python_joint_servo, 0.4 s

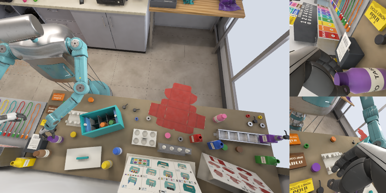R joints 75 38 -52 73 104 -101 -77, 501 -220 262, -1 1 -100, -38 93 1, 16, tips 15 31 124, 21 62 125, 4 62 125. L joints 73 5 -79 56 71 -34 -51, 631 -70 144, 54 -3 -84, -2 100 -6, 30, tips 15 -25 124, 21 -69 125, 4 -70 125. Torso joints 326. Base. Camera 795 654 1205, -38 3 -93, 9 100 -1
right.servo_j([1.303, 0.658, -0.913, 1.272, 1.815, -1.764, -1.338])
right.gripper.move(0.016)
right.move_thumb(0.015, 0.031, 0.124)
right.move_index(0.021, 0.062, 0.125)
right.move_middle(0.004, 0.062, 0.125)
left.servo_j([1.277, 0.085, -1.387, 0.984, 1.246, -0.588, -0.897])
left.gripper.move(0.030)
left.move_thumb(0.015, -0.025, 0.124)
left.move_index(0.021, -0.069, 0.125)
left.move_middle(0.004, -0.070, 0.125)
torso.move(0.326)
base.move(0.000, 0.000, 0.000)

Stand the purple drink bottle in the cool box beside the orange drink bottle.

right.servo_j([1.303, 0.658, -0.913, 1.274, 1.815, -1.763, -1.338])
right.move_thumb(0.015, 0.031, 0.123)
right.move_index(0.022, 0.062, 0.125)
right.move_middle(0.004, 0.063, 0.125)
left.servo_j([1.351, 0.179, -1.336, 1.156, 1.335, -0.720, -0.945])
left.gripper.move(0.015)
left.move_thumb(0.017, -0.050, 0.116)
left.move_index(0.020, -0.051, 0.120)
left.move_middle(0.004, -0.060, 0.122)
